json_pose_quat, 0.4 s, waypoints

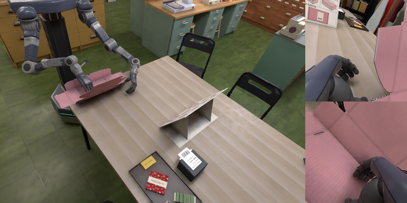R 548 -66 17, 0 0 -100, 97 23 0, 50, tips 15 13 124, 21 78 125, 4 79 125, -12 80 121, -28 82 109. L 713 148 38, -2 -85 -53, -100 3 -1, 54, tips 15 -12 125, 21 -81 126, 4 -81 125, -12 -82 122, -28 -82 110. Base. Camera 1569 -466 992, -47 52 -71, 66 74 11
{"right": {"position": [0.548, -0.066, 0.017], "rotation": [0.001, -0.622, -0.783, -0.001], "gripper": 0.050, "thumb": [0.015, 0.013, 0.124], "index": [0.021, 0.078, 0.125], "middle": [0.004, 0.079, 0.125], "ring": [-0.012, 0.080, 0.121], "little": [-0.028, 0.082, 0.109]}, "left": {"position": [0.713, 0.148, 0.038], "rotation": [0.344, 0.607, -0.631, 0.340], "gripper": 0.054, "thumb": [0.015, -0.012, 0.125], "index": [0.021, -0.081, 0.126], "middle": [0.004, -0.081, 0.125], "ring": [-0.012, -0.082, 0.122], "little": [-0.028, -0.082, 0.110]}, "base": [0.000, 0.000, 0.000]}

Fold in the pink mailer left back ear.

{"right": {"position": [0.547, -0.066, 0.005], "rotation": [0.000, -0.623, -0.783, 0.002], "thumb": [0.014, 0.016, 0.124], "index": [0.022, 0.082, 0.126], "middle": [0.004, 0.080, 0.125]}, "left": {"position": [0.693, 0.156, 0.047], "rotation": [0.347, 0.610, -0.626, 0.340], "middle": [0.004, -0.082, 0.125], "little": [-0.033, -0.082, 0.110]}}
